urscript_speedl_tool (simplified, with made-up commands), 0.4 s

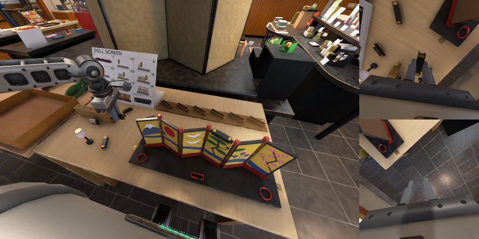R 510 243 139, 0 100 0, 65 0 76, 24. L -267 371 355, 0 100 1, 2 1 -100, 16. Base. Head 16 48. Camera 505, 0 74 67, 100 0 0

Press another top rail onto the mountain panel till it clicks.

right: speedl(in_tool([0.000, 0.000, 0.000, 0.00, 0.00, 0.00]), a=5)
right: rq_move(197)
left: speedl(in_tool([0.150, 0.073, -0.159, 0.00, -0.01, -0.11]), a=5)
left: rq_move(255)
set_base([0.000, 0.000, 0.000])
set_head([0.00, 0.00])
